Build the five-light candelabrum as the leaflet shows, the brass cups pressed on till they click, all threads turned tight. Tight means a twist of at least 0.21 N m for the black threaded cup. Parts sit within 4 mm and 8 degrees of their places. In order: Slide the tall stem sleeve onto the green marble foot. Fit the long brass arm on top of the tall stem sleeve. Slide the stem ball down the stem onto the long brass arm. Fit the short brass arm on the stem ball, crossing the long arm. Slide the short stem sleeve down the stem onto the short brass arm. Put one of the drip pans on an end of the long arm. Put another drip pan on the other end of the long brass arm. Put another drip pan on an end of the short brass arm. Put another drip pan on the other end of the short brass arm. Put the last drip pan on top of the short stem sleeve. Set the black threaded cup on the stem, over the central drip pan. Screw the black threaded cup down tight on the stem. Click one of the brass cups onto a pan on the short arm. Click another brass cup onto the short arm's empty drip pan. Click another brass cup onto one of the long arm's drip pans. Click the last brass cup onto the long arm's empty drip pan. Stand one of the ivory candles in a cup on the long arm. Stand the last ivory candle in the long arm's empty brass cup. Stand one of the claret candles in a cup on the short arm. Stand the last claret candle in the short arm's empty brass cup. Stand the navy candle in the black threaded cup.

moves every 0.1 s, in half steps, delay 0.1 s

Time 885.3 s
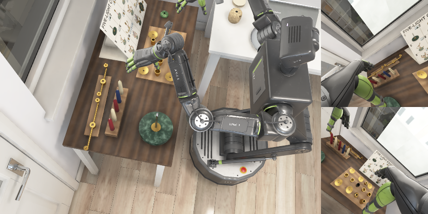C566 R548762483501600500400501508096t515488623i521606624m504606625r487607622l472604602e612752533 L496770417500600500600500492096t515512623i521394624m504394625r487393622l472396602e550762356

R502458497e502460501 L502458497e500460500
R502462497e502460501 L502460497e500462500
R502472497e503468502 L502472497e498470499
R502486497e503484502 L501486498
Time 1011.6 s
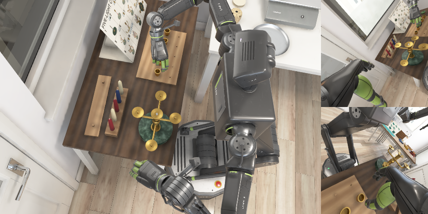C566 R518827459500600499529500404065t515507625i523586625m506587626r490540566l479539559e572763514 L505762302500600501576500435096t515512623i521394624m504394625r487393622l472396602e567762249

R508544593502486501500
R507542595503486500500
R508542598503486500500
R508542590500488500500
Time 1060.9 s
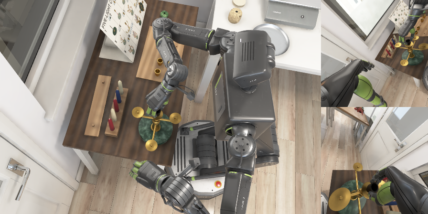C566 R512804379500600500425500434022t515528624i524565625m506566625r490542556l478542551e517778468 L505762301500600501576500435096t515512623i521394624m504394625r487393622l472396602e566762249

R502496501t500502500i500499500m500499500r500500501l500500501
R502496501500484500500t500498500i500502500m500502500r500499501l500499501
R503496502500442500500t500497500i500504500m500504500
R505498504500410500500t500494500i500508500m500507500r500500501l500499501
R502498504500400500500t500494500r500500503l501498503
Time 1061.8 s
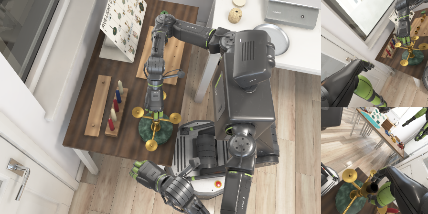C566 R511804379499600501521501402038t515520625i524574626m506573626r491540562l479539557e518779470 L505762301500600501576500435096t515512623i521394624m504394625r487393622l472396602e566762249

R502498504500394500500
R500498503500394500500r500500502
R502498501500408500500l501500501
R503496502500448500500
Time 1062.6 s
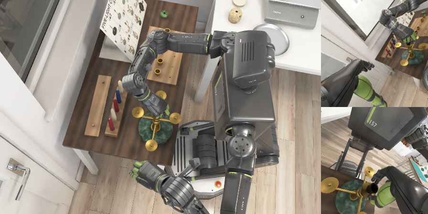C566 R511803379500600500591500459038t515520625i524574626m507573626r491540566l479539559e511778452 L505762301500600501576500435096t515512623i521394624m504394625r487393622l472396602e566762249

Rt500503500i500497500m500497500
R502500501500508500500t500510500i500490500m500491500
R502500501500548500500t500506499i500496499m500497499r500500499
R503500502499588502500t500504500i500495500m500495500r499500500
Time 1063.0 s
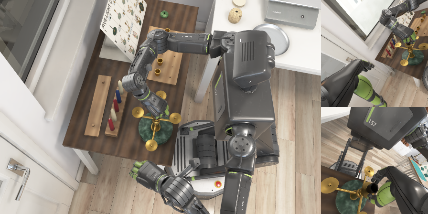C566 R511804379500600501588500453027t515525625i524568626m507567626r491540566l479539559e512779455 L505762301500600501576500435096t515512623i521394624m504394625r487393622l472396602e566762249

R504498505499606502500i500498499m500498499
R505498504497610500500t501509498i500494499m500494498r500501499l500500499
R502498501497608500500t502515496i499492498m499491497r500500497l500500497
R500498500497604500500t502517495i499492498m499490496
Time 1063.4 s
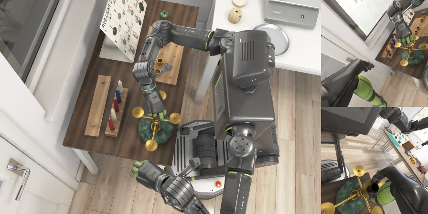C566 R512804379500600501538501408025t515527624i524566625m507567626r490540566l479539559e517780468 L505762302500600501576500434096t515512623i521394624m504394625r487393622l472396602e566762249

R500498500499600502500i498492498m499489496r500500497l501500497
R500496500499600502500r500500497e499494502
R500496500497602500500l501501498
R500496500497606500500r500500497l500500498
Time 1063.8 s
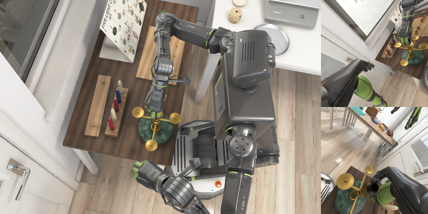C566 R512804379500600501455501411023t516528624i523565625m506566625r490540561l479540555e519778472 L505762301500600501576500435096t515512623i521394624m504394625r487393622l472396602e566762249

R500496500497584500500
R499496502499540502500r500501497l500500498
R500496503t501514496i500494498m500492497l500501498
Rt501516495i499493498m500492497r500501498
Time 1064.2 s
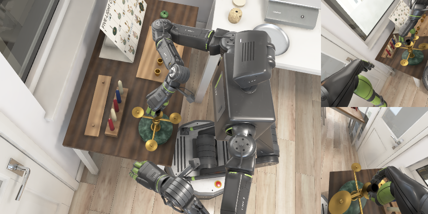C566 R512804379500600500419500441023t516527624i523564625m506565625r490540558l479540553e516778466 L505762301500600501576500435096t515512623i521394624m504394625r487393622l472396602e566762249

Rt500517495m500491497r500501499l500501499
Rt500508498i499496499m500495498
R502494501t500499500i500499500m500499500r500500501l500499501
R502494501500476500500t500498500i500502500m500502500l500499501
R503496502501434498500t500496500i500504500m500504500
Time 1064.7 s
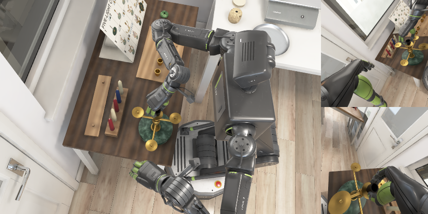C566 R512804378500600500420500439025t516525624i524565625m506566626r490541558l478540552e516777467 L505762301500600501576500435096t515512623i521394624m504394625r487393622l472396602e566762249

R504498505501408498500t500495500i500508500m500507500r500500502l500500502e526490556
R504498505500402500500t499495500r500500503l500500503e519462549
R500498503498406499500t499497500r500500504l500500503e508464526
R500498500498406499500t499499500r500500504l500500503
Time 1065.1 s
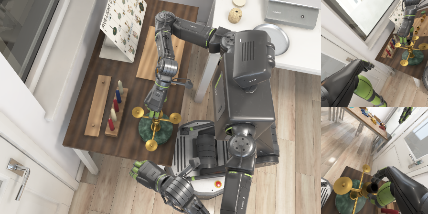C566 R512804379499600501474501403037t516520624i524573625m506573626r490541560l478540555e520772476 L505762302500600501576500435096t515512623i521394624m504394625r487393622l472396602e567762249

R502498501498404499500
R500498503500400500500r500500502
R500498503500394500500r500499503l501499502
R503498502500390500500l501499502
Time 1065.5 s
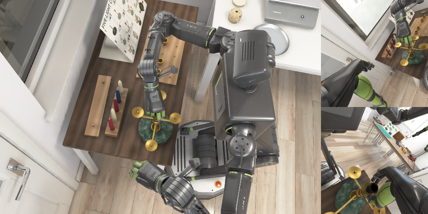C566 R511803379500600501546501411038t515520624i524573625m506574626r490541564l478540557e515774466 L505762301500600501576500435096t515512623i521394624m504394625r487393622l472396602e567762249

R502498501500390500500
R502498501500422500500
R502498501500466500500
hold
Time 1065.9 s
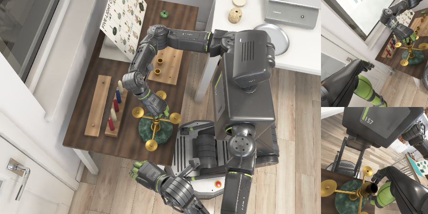C566 R511803379501600500591499458038t515520624i524573625m506574626r491540566l479539559e511774453 L505762301500600501576500435096t515512623i521394624m504394625r487393622l472396602e567762249

hold
hold
hold
R502500501t500508500i500492500m500491500
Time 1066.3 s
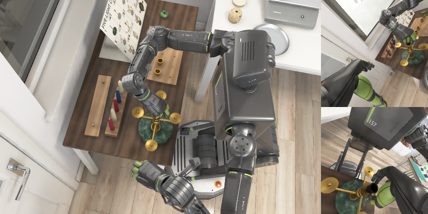C566 R511803379500600500591500459038t515520624i524573625m506574626r491540566l479539559e511774453 L505762302500600500576500434096t515512623i521394624m504394625r487393622l472396602e567762249

R503502502502508501500t500512500i500488500m500488500
R502502504499546502500t500506500i500495500m500495499e511498543
R502500504499588502500t501505499i500498499m500498498r500501499
R504498505499608502500t502511497i499496498m500496497r500500497l500501498
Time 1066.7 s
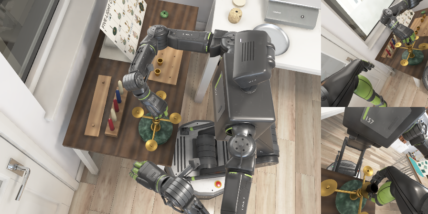C566 R511804379500600500584501446025t514526625i524566626m506566626r491540566l479539559e512774457 L505762301500600501576500435096t515512623i521394624m504394625r487393622l472396602e567762249

R503498502497610500500t503516495i498492498m500492497l501500497
R504498501497604500500r500500497l501500497
R504498501497600500500t503515496i499491498m500490497r500500497l501500498
R504498498497596500500l500500498
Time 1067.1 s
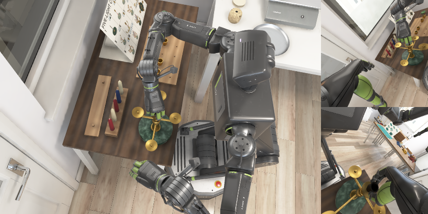C566 R511804379499600501511501401023t515528624i524566625m506567625r491540563l479539556e519772476 L505762302500600501576500435096t515512623i521394624m504394625r487393622l472396602e566762249

R503498500497592500500r499500497l500500498e503516500
R503496500497594500500m500492497l500500498e490526473
R503496500498598499500r500500497l500501498
R503496500499592502500
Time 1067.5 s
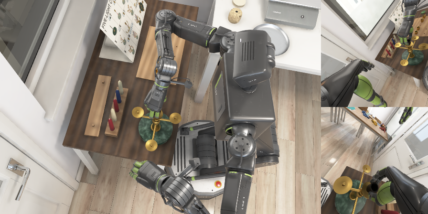C566 R511804379500600500451500413023t515528624i524565625m506566625r490540560l479539554e519774475 L505762301500600501576500435096t515512623i521394624m504394625r487393622l472396602e566762249

R503496500499556502500
Rr500501499l500501498
hold
hold
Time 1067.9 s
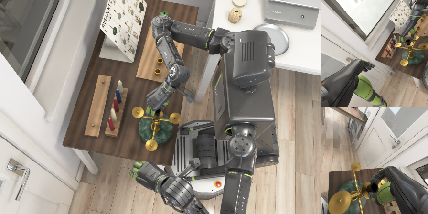C566 R512804379500600500419500441023t514528624i524565625m507566625r491540558l478541552e515774467 L505762301500600501576500435096t515512623i521394624m504394625r487393622l472396602e566762249

Rt502511497i499495498m499494498
R502494501502494501500t501503499i500498499m500498499
R502496501502456501500t500499500i500501500m500501500l500500501
R503496502500416500500t500497500i500503500m501504500e527488557
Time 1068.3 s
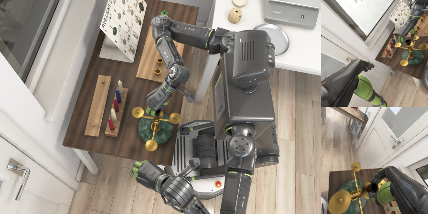C566 R512804379500600501423500436024t514527624i525565625m506566625r491541557l478541551e517774470 L505762301500600501576500435096t515512623i521394624m504394625r487393622l472396602e566762249

R504496505500404500500t499496500i500506500m500506500r500500501e526462556
R502498504500406500500t500494500i500507500m500507500r500500503l500500503e513462532
R500498503498408499500t500496500m500504500r500499503l501498505
R500500503498408499500i499502500m500501500l500499503
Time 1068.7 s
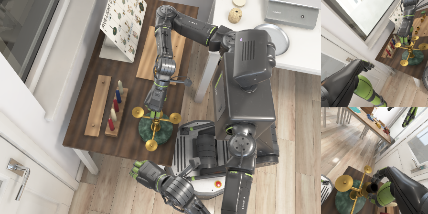C566 R512804379500600501483501402036t514521624i524572625m506573625r491541559l478541554e520768477 L505762302500600500576500435096t515512623i521394624m504394625r487393622l472396602e566763249

R499498502500406500500r499501504l500500503
R502498501502400501500r500500504l500500502
R503498502500392500500r500500504
R503498502500388500500l500500501
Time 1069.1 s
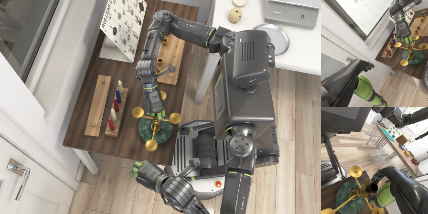C566 R511804379499600500553501415038t514520624i524573625m506573625r490540564l478540558e514772466 L505762301500600501576500435096t515512623i521394624m504394625r487393622l472396602e566763249

R502498501500400500500r500500502l500500501e472496417
R502498501500440500500
R502498504502480501500l501499501
Rl501499501
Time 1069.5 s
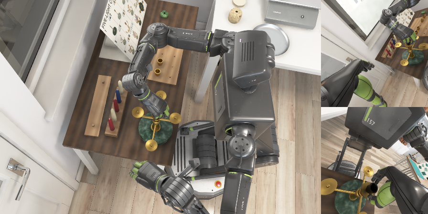C566 R511804379500600500591500458038t514520624i524573625m506573625r490540566l478540559e511771454 L505762301500600501576500435096t515512623i521394624m504394625r487393622l472396602e566762249

hold
hold
R502498501500500500500t501501500m500499500
R503500500t501512500i500489500m500488500
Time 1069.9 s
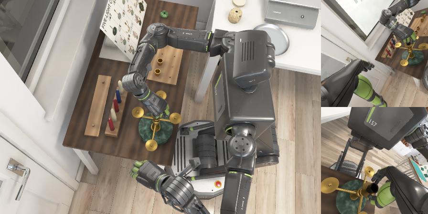C566 R511804379500600500591500458038t514520624i524573625m506573625r490540566l479539559e511771454 L505762302500600500576500434096t515512623i521394624m504394625r487393622l472396602e566762249

R503500500500508500500
R502500501500546500500t500504500i500495500m500499499
R502500504499588502500t500504498i500502499m500500498r500500499e524500575
R502500504499608502500t501511497i499500499m499497498r500500497l500500498
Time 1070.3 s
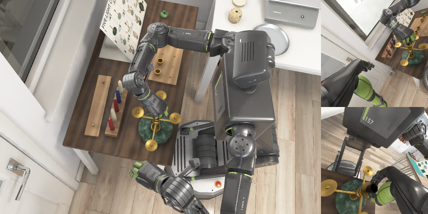C566 R511804379500600501578501438026t515525625i524566625m507567625r490540566l479539559e513772463 L505762301500600501576500435096t515512623i521394624m504394625r487393622l472396602e566762249

R503498502497608500500t502515495i499496498m499493497
R504498501497602500500t502513497i499494499r500500497l501500497
R504496498497596500500t502513496i499492498m500491497r500500497
R504496498497592500500r500500497l501501497
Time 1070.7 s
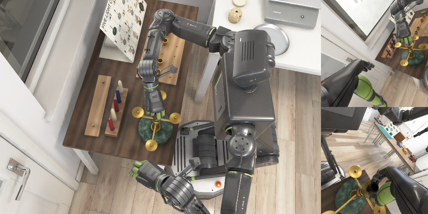C566 R511804379499600501511501401023t515529624i524567625m506567624r490540563l479539557e519769476 L505762302500600501576500435096t515512623i521394624m504394625r487393622l472396602e567762249

R503496500498590499500t502514496m500492498r500500497e502500504
R503498500500590500500i499494499r500500497l500500498e490538473
R503498500500596500500t503515496r500500497l500500498e478542452
R500496500497596500500
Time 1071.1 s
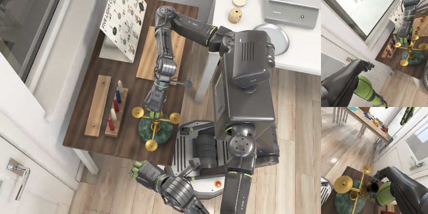C566 R512804379500600501446501416023t514528624i523565625m506566625r491540559l479540554e518773473 L505762301500600501576500435096t515512623i521394624m504394625r487393622l472396602e567762249

R500496500499564502500
Rr499501499l500501499
hold
R502496501500500500500
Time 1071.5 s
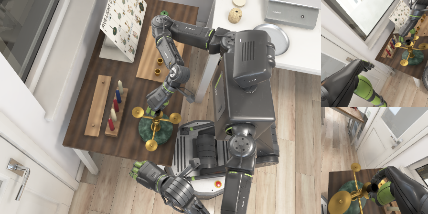C566 R512804379499600500419499441023t514528624i523565625m506566625r490540558l479540552e515773467 L505762301500600501576500435096t515512623i521394624m504394625r487393622l472396602e566762249

Rt502512497i499496499m500495498r500501499
Rt501504499i500499499m500498499r501500500
R502496501501492498500t500499500i500501500m500501500r500499500
R502496501503456500500t500497500i500503500m500503500
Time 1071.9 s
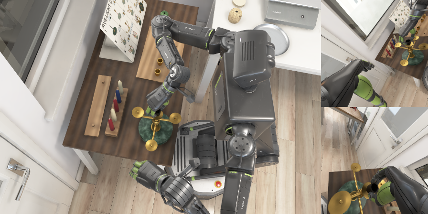C566 R512804379500600500420499441024t514527624i523566625m506566625r491541557l479541552e515773467 L505762301500600501576500435096t515512623i521394624m504394625r487393622l472396602e566762249

R503498502503418500500t500496500i500505500m500505500e525492553
R502498507500404500500t500495500i500506500m500506500r500500502l500499502e526460559
R501498506500404500500r500501505l500499505e514460535
R499496504500408500500r500500505l500499505 Le500500500
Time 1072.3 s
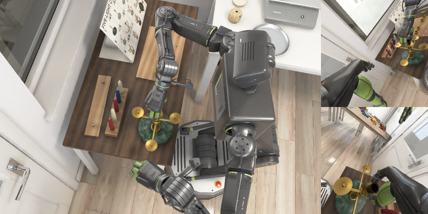C566 R512804379499600501474501403036t514521624i523572625m506573625r490540560l478540554e520768477 L505762302500600501576500435096t515512623i521394624m504394625r487393622l472396602e566763249

R499496502500408497500t501499500r500499503l500500502
R502498501501406498500r500500502l500500502
R503502502500398500500r500500502
R500498503500392500500r500500502
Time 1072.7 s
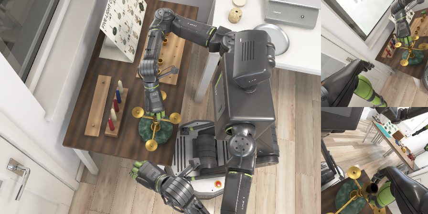C566 R511804379500600501535501406038t515520624i523573625m506574625r490540563l478540557e518769473 L505762301500600501576500435096t515512623i521394624m504394625r487393622l472396602e566762249

R500498503500390500500r500500502l501500502
R503498502500400500500
R503498502500440500500r500501501
R500498503500480500500
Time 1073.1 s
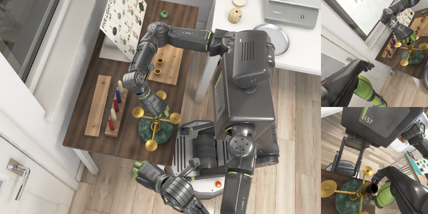C566 R511804379500600500590500457038t515520624i523573625m506574625r490540566l479539559e511772455 L505762301500600501576500435096t515512623i521394624m504394625r487393622l472396602e566762249

R502498504
hold
hold
Rm500499500
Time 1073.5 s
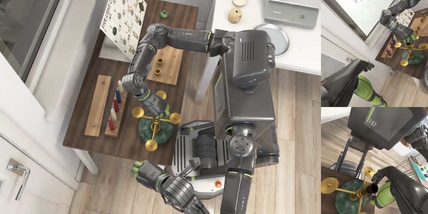C566 R511804379500600500591500458038t515520624i523573625m506574625r490540566l479540560e511772454 L505762302500600500576500434096t515512623i521394624m504394625r487393622l472396602e566762249

R502500501t500511500i500490500m500488500
R500502503500508503500
R500502503499544502500t500507501i500493501m500496500e510496540
R503500502499584502500t501503499i500501500m500500499
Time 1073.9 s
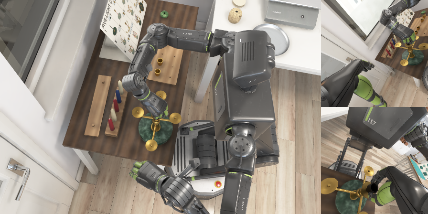C566 R511804379500600500584500446025t515526625i524566626m506566626r490540566l479540560e512771458 L505762301500600501576500435096t515512623i521394624m504394625r487393622l472396602e566763249

R502500504500602500500t501510497i499498498m500497497r500500497l500500498
R503500502498604499500t502515495i499494497m500493497
R504498501497600500500r500500497l501500497
R504498501497596500500t503515496i499491498m500491497r500500497
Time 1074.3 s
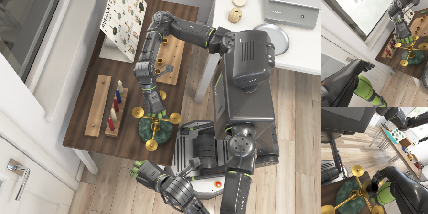C566 R511804379500600501524501403023t514528624i524567625m506566625r490540563l479540557e518770474 L505762302500600501576500435096t515512623i521394624m504394625r487393622l472396602e566763249

R503498500497590500500l501500498
R503498500497588500500r500500497l500500498e506492509
R504498501499590502500l500500498e494526488 Le500498503
R503498500500596500500r500500497l500500498e480530463
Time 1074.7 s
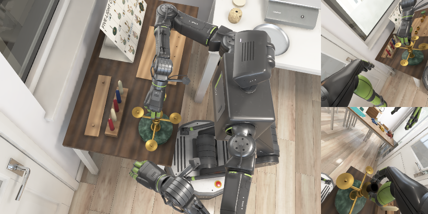C566 R511804379500600500466500406023t515528624i524566625m506566625r491540560l479540555e520767478 L505762301500600501576500435096t515512623i521394624m504394625r487393622l472396602e566763249

R503496500498588499500
R503496500499550502500r499501498l500501498
R503496500499516502500
hold
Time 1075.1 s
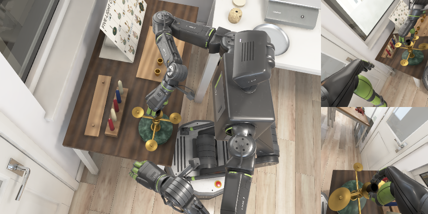C566 R512804379500600500425500434023t514528624i524565625m506566625r490541557l479541552e516771470 L505762301500600501576500435096t515512623i521394624m504394625r487393622l472396602e566762249

Ri499493498r500501499l500501499
Rt502510498i499496499m500495499
R502496501t501502500i500499500m500499500l500499500
R502496501502488501500t500499500i500502500m500501500r500499501l500499501
R503496502503450500500t500497500i500504500m500504500
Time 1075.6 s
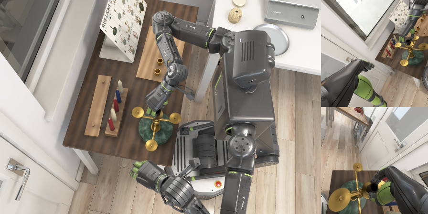C566 R511804379500600500427500431025t514526624i524566625m506566625r490541557l478540552e516771470 L505762301500600501576500435096t515512623i521394624m504394625r487393622l472396602e566762249

R502498504501416498500t500495500i500506500m500506500r500499501e524494545
R501498506500406500500t500494500i500505500m500506500r500500504l500500503
R499498504500406500500t501496500i500503500r500499504
R500498503498406499500
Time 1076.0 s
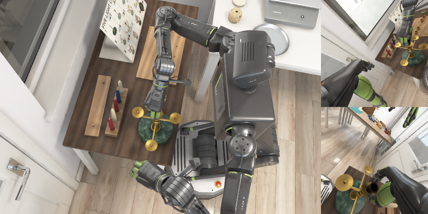C566 R511804379500600501485501401037t514520624i524572625m506573625r490540561l478540555e520770477 L505762302500600501576500435096t515512623i521394624m504394625r487393622l472396602e566763249

R502498501498406499500i500501500r500501504l501500502
R502498501500402500500r500501504
R502498501502396501500l500500502
R503500502500394500500r500500502l500500502
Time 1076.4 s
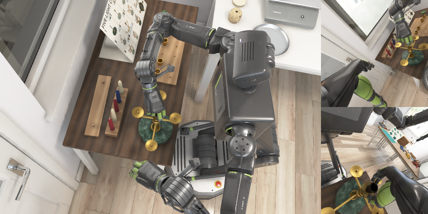C566 R511804379500600501556501417038t515520624i524573625m506574625r490540565l478540557e515774467 L505762301500600501576500435096t515512623i521394624m504394625r487393622l472396602e566763249

R502498504500394500500e469484417
R500498503500422500500
R502498501500466500500l500499501
hold
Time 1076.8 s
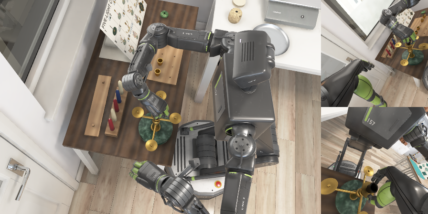C566 R511804379501600500591500458038t515520624i524573625m506574625r490540566l478540559e511772454 L505762301500600501576500435096t515512623i521394624m504394625r487393622l472396602e567762249

R502498504
Rl501500501
hold
Rt500507500i500494500m500493500
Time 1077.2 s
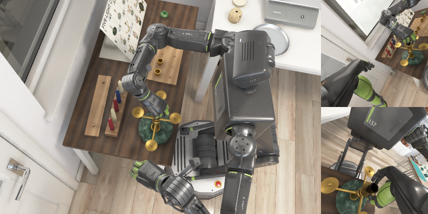C566 R511804379500600500591500458038t515520624i524573625m506574625r490540566l479539560e511772454 L505762302500600500576500434096t515512623i521394624m504394625r487393622l472396602e566762249

Rt500512500i500489500m500488500
R503500502499510502500t500506500i500494500m500494500
R503500502499550502500t500505499i499499500m500498499r500500499l500500499
R502500504499590502500t501511497i499497499m500496498r500500497l500500497e524498575
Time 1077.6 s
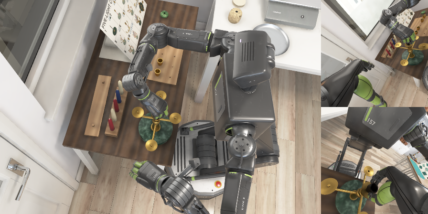C566 R511804379500600500583500444026t514526625i524566625m506567626r490540566l479539560e512772458 L505762301500600501576500435096t515512623i521394624m504394625r487393622l472396602e567762249

R502500504500608500500t502517495i499494498m500493497
R503498502499608502500t503515496r500500497l501500497
R504498501497602500500t504516496i499491498m499491497r500500497
R504498501497596500500r500500497l501500498
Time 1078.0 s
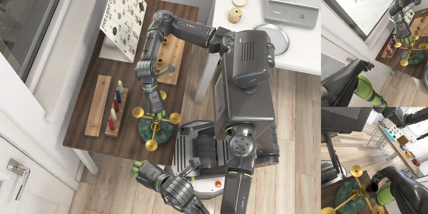C566 R511804379500600501518501402023t514528624i524566625m506566625r490540562l479540556e518770474 L505762302500600501576500435096t515512623i521394624m504394625r487393622l472396602e567762249

R504498501497592500500r500500497l500500498
R503498500499588502500m500492497r500500497l500500498e502504501
R503498500500590500500e489540474
R503498500500598500500r500501498l500501498e476542448
